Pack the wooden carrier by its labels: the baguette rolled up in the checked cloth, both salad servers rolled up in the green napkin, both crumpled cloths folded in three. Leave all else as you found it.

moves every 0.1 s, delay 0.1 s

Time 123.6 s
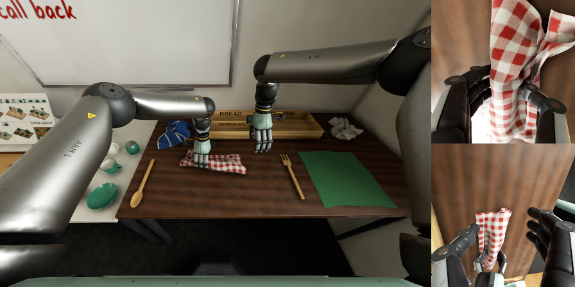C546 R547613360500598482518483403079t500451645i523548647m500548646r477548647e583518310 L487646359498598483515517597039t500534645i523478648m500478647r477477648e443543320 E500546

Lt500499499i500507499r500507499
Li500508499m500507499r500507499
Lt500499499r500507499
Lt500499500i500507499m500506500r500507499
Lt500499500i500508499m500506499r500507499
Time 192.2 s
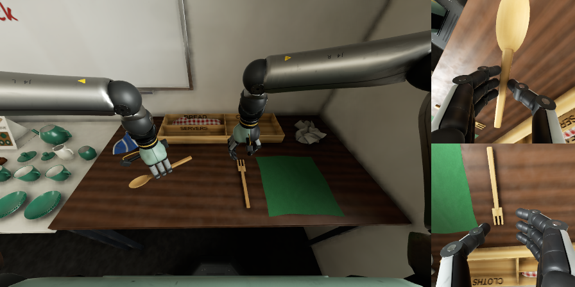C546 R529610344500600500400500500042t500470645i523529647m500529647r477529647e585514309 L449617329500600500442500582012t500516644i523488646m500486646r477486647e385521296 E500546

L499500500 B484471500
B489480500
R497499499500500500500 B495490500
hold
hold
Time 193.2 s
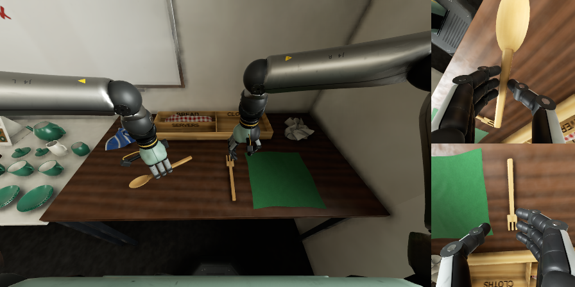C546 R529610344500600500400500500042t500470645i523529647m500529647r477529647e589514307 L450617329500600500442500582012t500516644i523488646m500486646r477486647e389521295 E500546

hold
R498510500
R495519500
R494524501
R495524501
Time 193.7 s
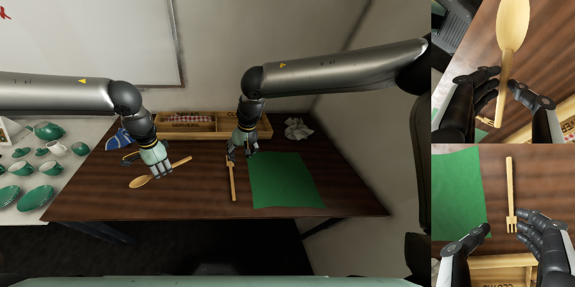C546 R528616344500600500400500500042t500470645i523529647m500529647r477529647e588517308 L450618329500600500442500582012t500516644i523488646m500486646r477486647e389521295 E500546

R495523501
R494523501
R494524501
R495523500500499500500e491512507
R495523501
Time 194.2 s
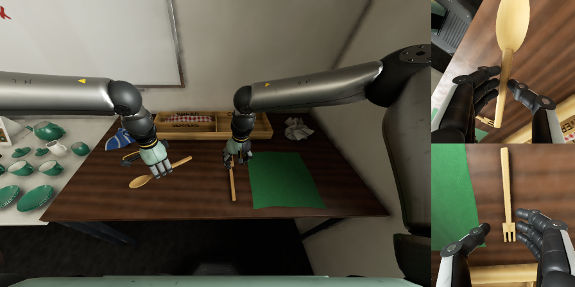C546 R524629346500600500400500500042t500470645i523529647m500529647r477529647e584525313 L450618329500600500442500582012t500516644i523488646m500486646r477486647e389521295 E500546

R495523501
R495523501
R495521501
R497513500
hold
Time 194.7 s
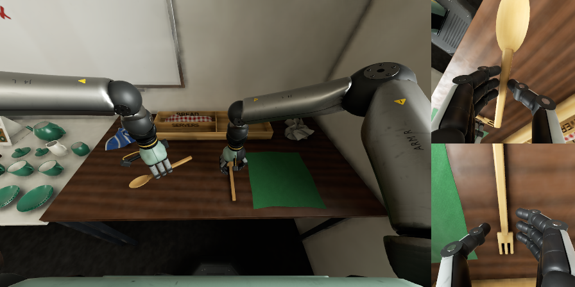C546 R522641347501600500400501499042t500470645i523529647m500529647r477529647e579532316 L450618329500600500442500582012t500516644i523488646m500486646r477486647e389521294 E500546

hold
hold
R501507498t500501500i500498500m500498500r500498500
R502514498t500501500i500499500m500499500r500499500
R502516498t500504500i500498500m500498500r500498500
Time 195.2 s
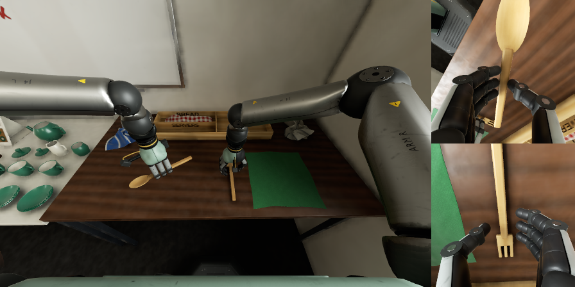C546 R522644346500600500400500499041t500470645i523528647m500529647r477529647e579534317 L450618329500600500442500582012t500516644i523488646m500486646r477486647e389521295 E500546

R502512499t500501500
R502508498i500499500 Lr500507497
R501505499t500504499i500497499m500497499r500497499
Rt500501500i500499500m500499500r500498500
Rt500502500m500499500
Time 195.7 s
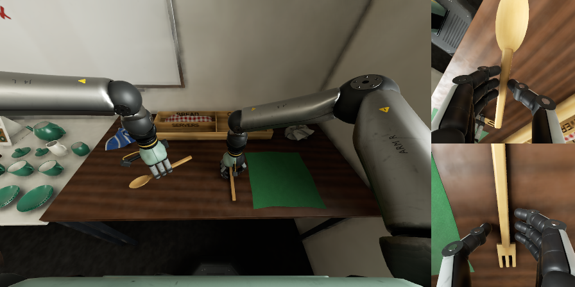C546 R522649346500600500400500499036t500473644i523526646m500526646r477526646e579538318 L450618329500600500442500582012t500516645i523488647m500486646r477486646e389521295 E500546

Rt500505499i500498500m500497500r500497500
Rt500502500i500498500m500498500r500498500
Rt500500501i500499500m500499500r500499500
Rt500503500i500498500m500498500r500497500
Rt500501500m500497500r500498500
Rt500502500i500499500m500499500r500499500
Rt500506498i500497499m500497499r500497499
Rt500502500i500498500m500498500r500497500
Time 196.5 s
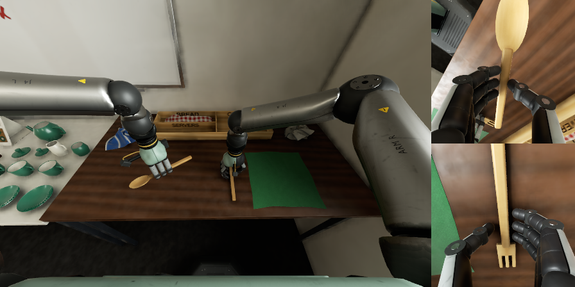C546 R522649346500600500400500499028t500477644i523523646m500523646r477522646e579538318 L450618329500600500442500582012t500516645i523488647m500486646r477486646e389521294 E500546

Rt500502500i500496500m500497500
Rt500498501i500501501m500501501r500501501
Rt500503500i500499500m500499500r500499500
Rt500500501r500499500
Rt500501500
Rt500504498i500497499m500497499r500497499
Rt500502500i500498500m500498500r500498500
Rt500504500i500496500m500496500r500496500
Ri500497501m500497501r500496501
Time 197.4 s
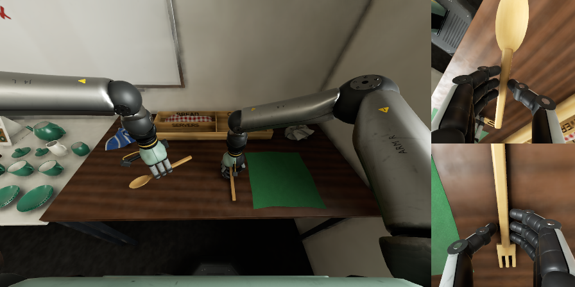C546 R522649346500600500400500499020t500482644i523519646m500519646r477518646e579538318 L450618329500600500442500582012t500516645i523488647m500486646r477486646e389521294 E500546

Rt500503501i500497501m500496501r500496501
Rt500503501i500496501m500496501r500495500
Rt500504501i500495500m500495500r500499500
Rt500499500i500494500m500494500r500499499
Rt500502499i500498499m500498499r500497499
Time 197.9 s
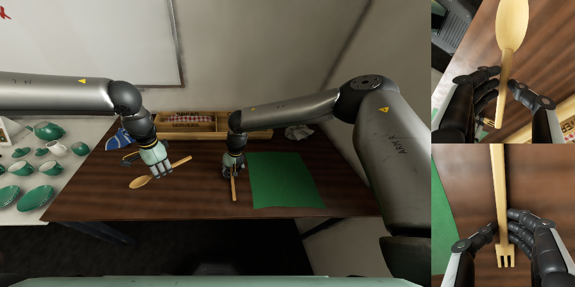C546 R522649346500600500400500499013t500484646i523515647m500515647r477515647e579538318 L450618329500600500442500582012t500516645i523488647m500486646r477486646e389521295 E500546

Rt500506497i500497498m500496498r500495498
Rt500512495i500497498m500496497r500494498
Rt500513495i500496498m500495498r500494498
Rr500494498
Ri500495498m500494498
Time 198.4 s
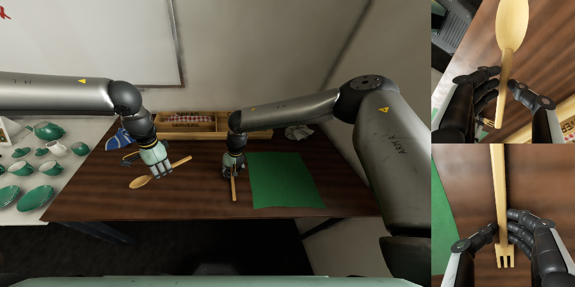C546 R522649346500600500400500499012t500485645i523514646m500514647r477513647e579538318 L450618329500600500442500582012t500516645i523488647m500486646r477486646e389521294 E500546

hold
Rt500511496i500494498
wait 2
R501494499e499494499
R502489498
R502487498
R503487499500499500500
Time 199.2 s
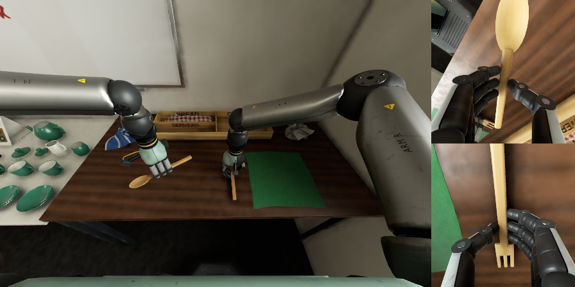C546 R522646346500600500400500499011t500485645i523514646m500514647r477513647e579536317 L450617329500600500442500582012t500516645i523488647m500486646r477486646e389521294 E500546

R505489500500493500500
R508489500500487500500
R512490500500485500500
R516490501500484501500
R519491501500484501500
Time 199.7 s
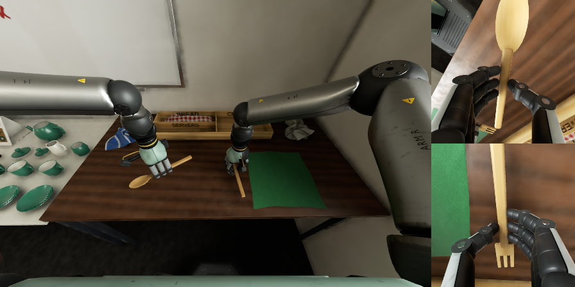C546 R526641346500600500402500480011t500485645i523514646m500514647r477513647e582531315 L450617329500600500442500582012t500516645i523488647m500486646r477486646e389521294 E500546

R522491502500484500500
R523491502500484500500e511488493
R523492502500484500500e512490493
R524493503500484500500e517498493
R525495502500484500500e518504494 Li500507497r500506499
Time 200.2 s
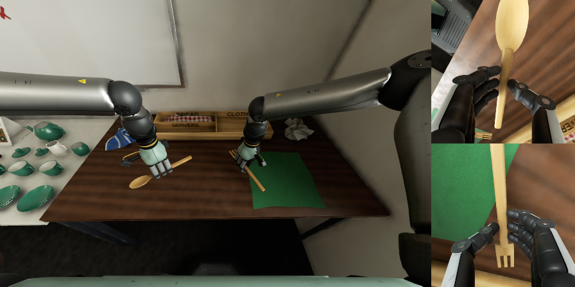C546 R538637348500600500412500452011t500485645i523514646m500514647r477513647e590526311 L450618329500600500442500582012t500516645i523488647m500486646r477486646e389521295 E500546

R524496503500484500500e516503494
R522497502500484500500e513504495
R522498502501484500500e516507494
R521499502501484500500e513506495
R523501502500484500500e514505494
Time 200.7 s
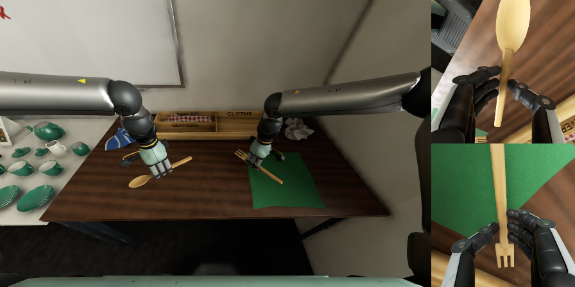C546 R550635350500600500431500428011t500485645i523514646m500514647r477513647e600528307 L450617329500600500442500582012t500516645i523488646m500486646r477486647e389521294 E500546

R524501503500484500500e515508494
R525502502500485500500e514508494
R525502502500485500500e513508494
R525502503501484500500e514509493
R524502503501484500500e511506494
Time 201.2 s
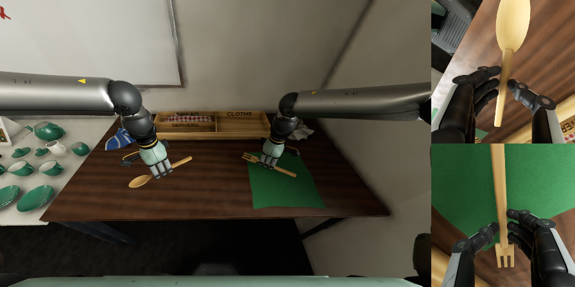C546 R564637351500600499455499411011t500485645i523514646m500514647r477513647e608531303 L450618329500600500442500582012t500516645i523488646m500486646r477486647e388521294 E500546

R522503502500484500500e509505495
R520503502500484500500e508507496
R518504501501484499500e508509496 Lm500503500r500507497
R515504501501484499500
R512504500500484500500
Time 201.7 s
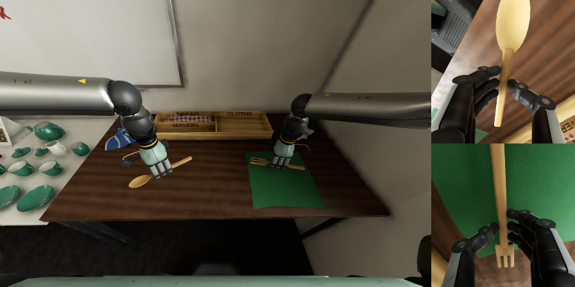C546 R575639353500600500484500401011t500485645i523514646m500514647r477513647e615534300 L450617329500600500442500582012t500516645i523488646m500486646r477486647e388521294 E500546

R508503500500486500500
R505504500500491500500
R503505500i500495499r500493498
R502507499
R501508499
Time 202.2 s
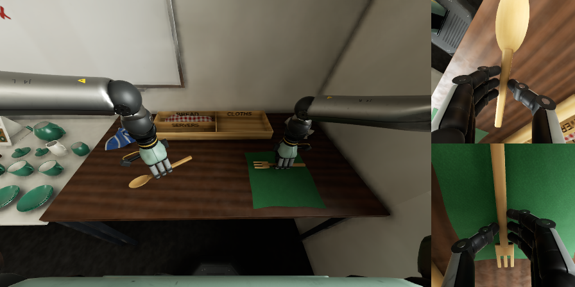C546 R578642353500600500501500400011t500485645i523515647m500514647r477513647e616536299 L450617329500600500442500582012t500516645i523488646m500487647r477486647e388521294 E500546

R501509499
R501509499
R501510499
R500509499
R500505499e501508501
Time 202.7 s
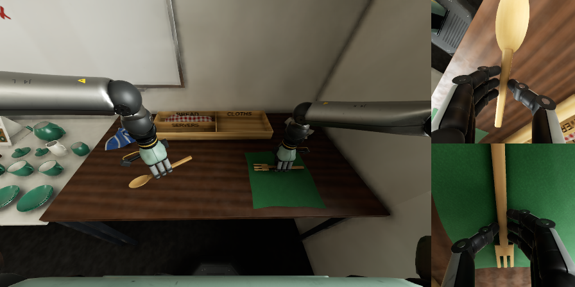C546 R579647353500600499501499400011t500485645i523515647m500514647r477513647e615538300 L450617329500600500442500582012t500516645i523488646m500487647r477486647e388521294 E500546

R500501499501500500500
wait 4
R499499499
hold
hold
hold
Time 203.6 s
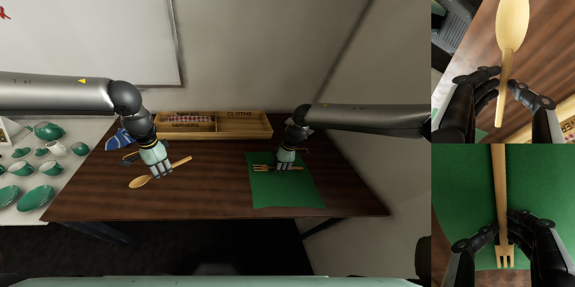C546 R579648353500600500501500400011t500485645i523515647m500514647r477513647e616540300 L450617329500600500442500582012t500516645i523488646m500487647r477486647e388521294 E500546

Rt500505498i500497499m500497499r500496499 L495499501500503500500
Rt500499500i500499500m500499500r500499500 L489498503500506500500
R499496499i500501500m500501500r500501500 L487498504500507500500
R498492498m500501500 L487498504500506500500
R498487498t500500499i500502500m500502500r500502500 L487499505501506500500
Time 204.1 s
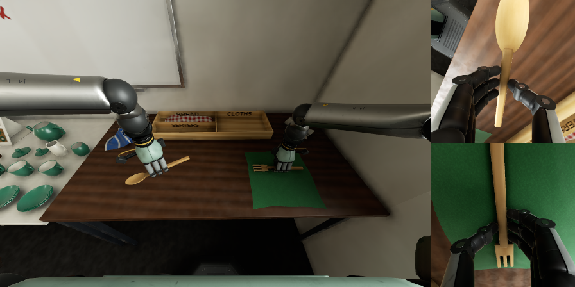C546 R579648353500600500501500400014t500483645i523515647m500515647r477514647e616540300 L446617331500600500449501586012t500516645i523488646m500487647r477486647e387522293 E500546

R498485498t500499500i500502500 L488499504501507500500
R498487498t500495500i500505500m500505500r500505500 L488498504500507500500
R498490498t500492500i500508500m500508500r500508500 L487498504500507500500t500491497i500506498m500504498
R497494498t500489500i500510500m500510500r500511500 L488498505500506500500
R495496498t500488500i500511500m500511500r500512500 L488498505500506500500
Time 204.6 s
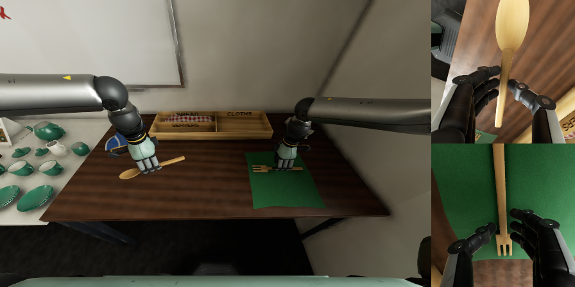C546 R578642353500600500501500400024t500478645i523521647m500521647r477520647e617538299 L439617334501600500461500592012t500516645i523488646m500487646r477487647e383522290 E500546

R494498498t500487500i500511499m500512499r500512499 L488499504500507501500
R494498497t500487500i500512499m500512499r500512499 L488499504501507501500
R492498497t500487500i500512500m500512500r500512500 L488498504501506500500
R491498497t500487500i500512500m500512500r500513500 L487498504500506500500e498498497
R490499497t500487500i500512500m500512500r500513500 L487499504500507500500
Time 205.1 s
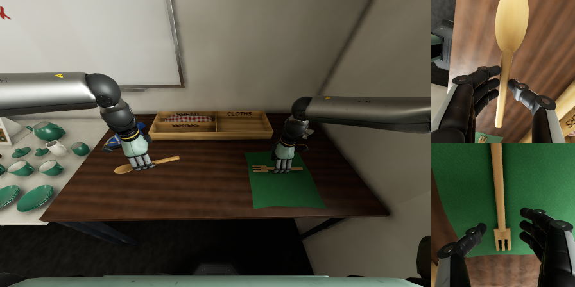C546 R574641352500600500501500400058t500462645i523538647m500537647r477537647e616537299 L432616337500600500472500596012t500517645i523488646m500487646r477487646e381523288 E500546

R490499496t500487500i500512500m500513500r500512500 L488498505500507500500
R489499496t500487500i500512500m500513500r500512500 L488498504500507500500
R489499496t500487500i500512500m500512500r500512500 L488498504500507500500
R489499496t500487500i500512500m500512500r500512500 L488499504500506500500
R488498496t500487500i500512500m500512500r500512500 L488499504501506501500
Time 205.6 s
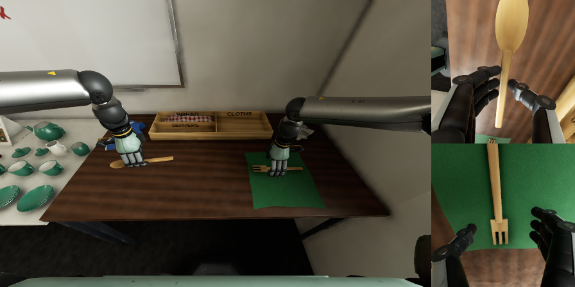C546 R568641350500600500501500400094t500444645i523555647m500555647r477555647e614537301 L426616340501600500485500599012t500517645i523488646m500487646r477487646e379523286 E500546

R488499496t500488500i500512500m500512500r500512500 L488498504501507501500
R488499496t500489500i500512499m500512499r500512499 L488498504500507500500
R489499496t500491500i500509500m500508500r500509500 L488498504500506500500
R488499496i500506500m500505500 L489498504500506500500
R489499496t500495499r500502500 L494499502500504500500
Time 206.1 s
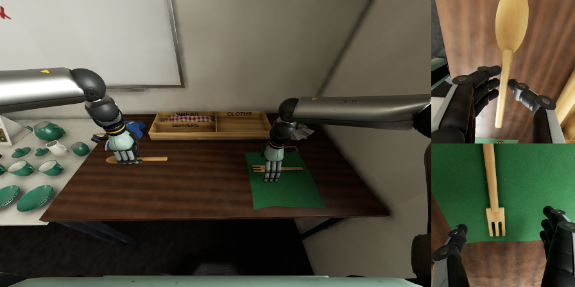C546 R562640349500600500501500400126t500428646i523573647m500573646r477573647e611537303 L419615343500600500497500600012t500517645i523488646m500487646r477487646e378523284 E500546

R490499497m500501500e492498505 L498499500
R491499497e491496505
R491499496t500499500e492500505
R492499496e494501504
R493499497
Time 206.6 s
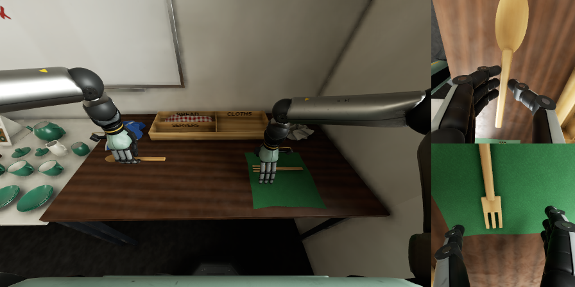C546 R556640348500600500501500400126t500424645i523574647m500574647r477574647e608536305 L418615343500600500499500600012t500517645i523488646m500487646r477487646e378523284 E500546

R495499497
R496500497
R497501498
R497502498
R498504497
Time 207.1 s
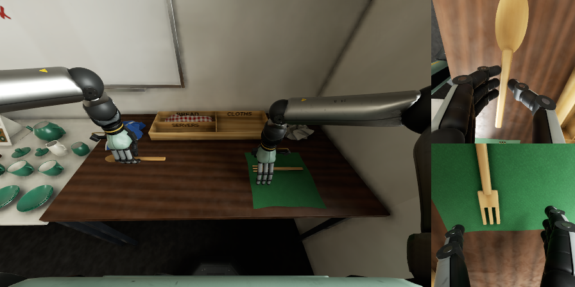C546 R554641347500600500501500400126t500424645i523574647m500574647r477574647e607536306 L418615343500600500499500600012t500517645i523488646m500487646r477487646e378523284 E500546

R498505497
R498507498
R498508498
R499509498
R499508498
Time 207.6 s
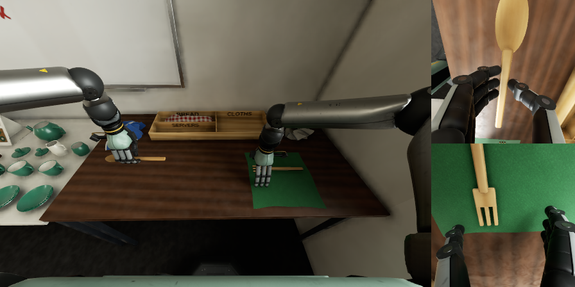C546 R552645346500600500501500400126t500424645i523574647m500574647r477574647e605539307 L418615343500600500499500600012t500517645i523488646m500487646r477487646e378523284 E500546

R500507498
R500506498
R500505499
R500503499499500500500
R500503499
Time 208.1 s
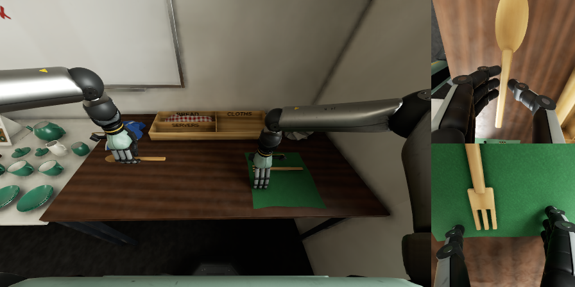C546 R552648346500600500501500400126t500424645i523574647m500574647r477574647e605541308 L418615343500600500499500600012t500517645i523488646m500487646r477487646e378523284 E500546

R500503499
R501502499
R501501499
hold
hold
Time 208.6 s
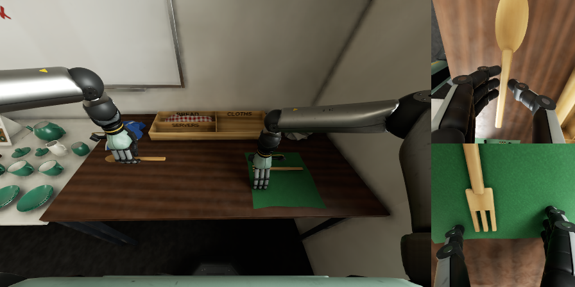C546 R552649346500600500501500400126t500424645i523574647m500574647r477574647e604542308 L418615343500600500499500600012t500517645i523488646m500487646r477487646e378523284 E500546

R501501499499500500500
R500501499
R500502499498500500500
R499502499
R497502499
R495502499
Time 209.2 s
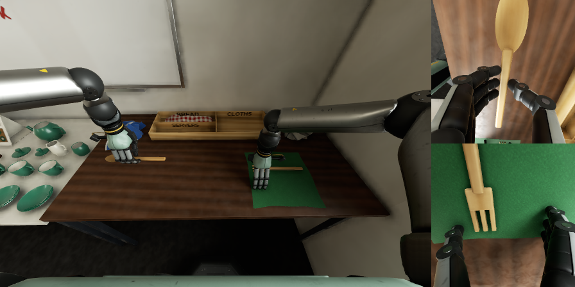C546 R551650346500600499501499400126t500423644i523574647m500574647r477574647e604542309 L418615343500600500499500600012t500517645i523488646m500487646r477487646e378523284 E500546

R491502498t500502501
R487502498
R485501498t500503501
R483501498t500504502 Lt500489496m500503499
R483502498
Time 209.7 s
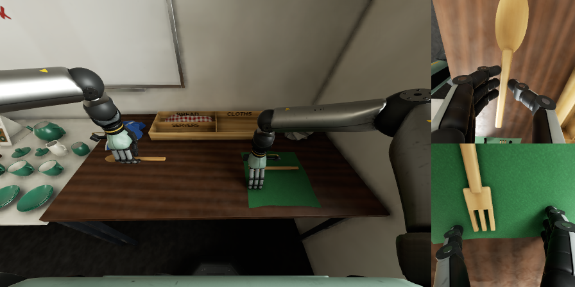C546 R546650346500600499501499400126t500423644i523574647m500574647r477574647e600542311 L418615343500600500499500600012t500517645i523488646m500487646r477487646e378523284 E500546

R483502498t500504502
R481501498
R478501497t500505502
R476502497t500505502e477500509
R476502498e475502509
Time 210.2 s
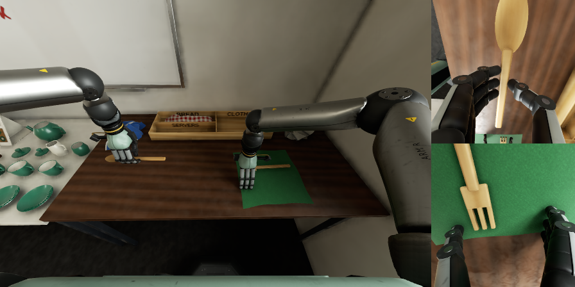C546 R535650346500600499501499400126t500423645i523574647m500574647r477574647e593543314 L418615343500600500499500600012t500516645i523488646m500487646r477487646e378523284 E500546

R474501498t500505502e477503508
R473502497 Le503498502
R472502497
R471502497
R471502498
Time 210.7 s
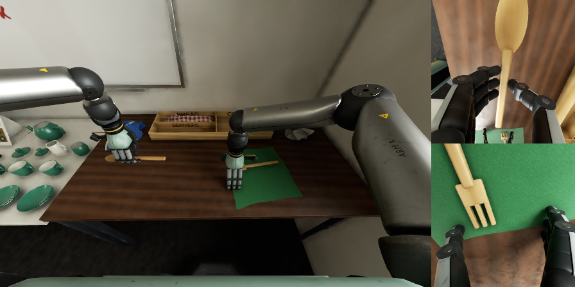C546 R521649346500600500501500400126t500425645i523574647m500574647r477574647e582543318 L418615343500600500499500600012t500516645i523488646m500487646r477487646e378523284 E500546

R471502497
R471502497
R471501497
R471501497
R473502498
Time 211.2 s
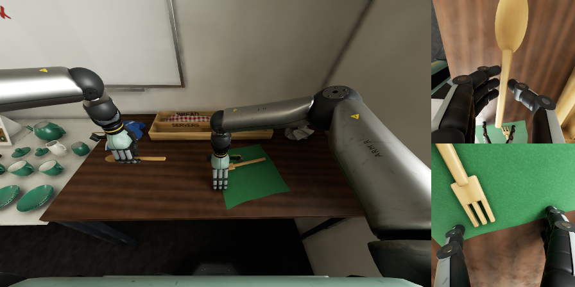C546 R506649346500600500501500400126t500425645i523574647m500574647r477574647e568545320 L418615343500600500499500600012t500516645i523488646m500487646r477487646e378523284 E500546

R474502498
R475501497t500503501
R476501497
R477502498
R480502498
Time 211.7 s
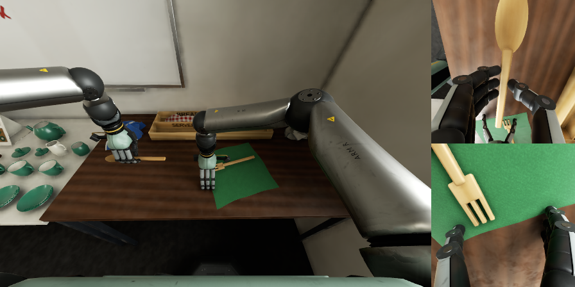C546 R492649346500600499501499400126t500425645i523574647m500574647r477574647e556547321 L418615343500600500499500600012t500516645i523488646m500487646r477487646e378523284 E500546

R482501497
R485501497
R486502498t500502501
R488502498
R489501497
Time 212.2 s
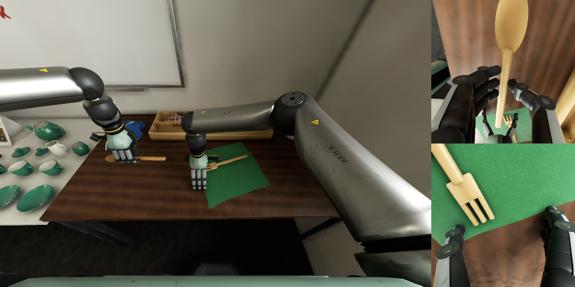C546 R484649346500600500501500400126t500425645i523574647m500574647r477574647e547548320 L418615343500600500499500600012t500516645i523488646m500487646r477487646e379523284 E500546

R489501497
R491501498
R495501498
hold
hold
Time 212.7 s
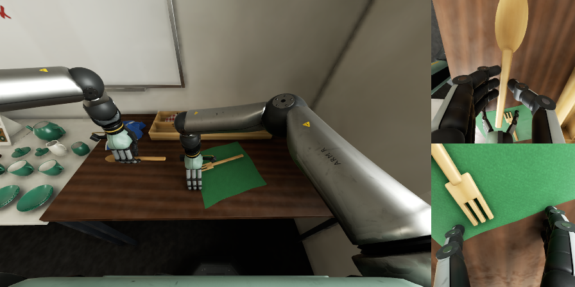C546 R479649345500600499501499400126t500424645i523574647m500574647r477574647e542549319 L418615343500600500499500600012t500516645i523488646m500487646r477487646e379523284 E500546

R500501498497500500500
R500500499497499500500
R503500499497495500500
R507501499498490500500
R509501499499487500500
R510501499499486500500
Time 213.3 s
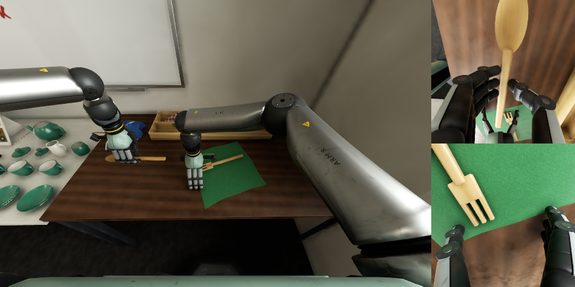C546 R480649346501600498508497400126t500425645i523574647m500574647r477574647e542548319 L418615343500600500499500600012t500516645i523488646m500487646r477487646e379523284 E500546

R510501500498486500500t500502501e501494500
R510501500498486500500
R509501500499487500500
R507502500499490500500
R505502500499494500500
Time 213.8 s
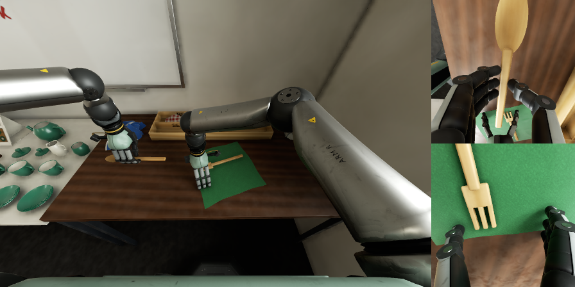C546 R485649346501600498532498405126t500424645i523574647m500574647r477574647e545545319 L418616343500600500499500600012t500516645i523488646m500487646r477487646e379523284 E500546

R502502499500498501500
R501502498501499501500
R501502498501500500500 L501499500
R501502498500500500500
hold
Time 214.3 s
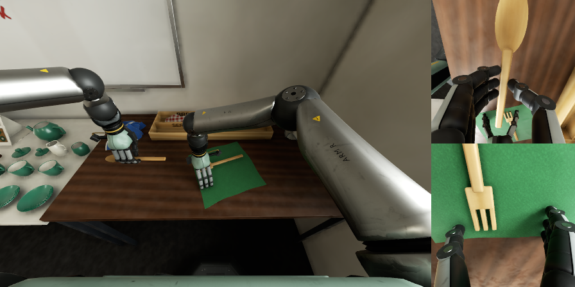C546 R486650347500600500536500407126t500425645i523574647m500574647r477574647e547544319 L418616343500600500499500600012t500516645i523488646m500487646r477487646e379523284 E500546

Rt500501501
Ri500499500
hold
R500502498500502500500
R498502498499504500500
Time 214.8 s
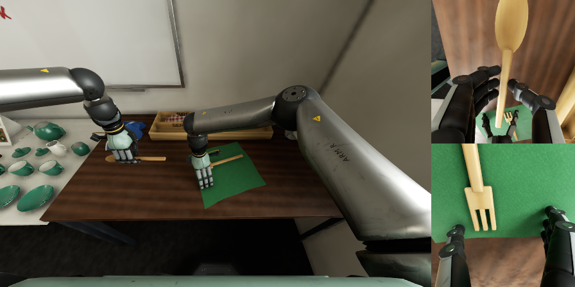C546 R486650347500600501536501407126t500425646i523574647m500574647r477574646e547544320 L418616344500600500499500600012t500516645i523488646m500487646r477487646e379523284 E500546

R497502497499505500500t500501500
R496502497499506500500
R495502497499507500500
R494502497499508500500
R495502497500507499500
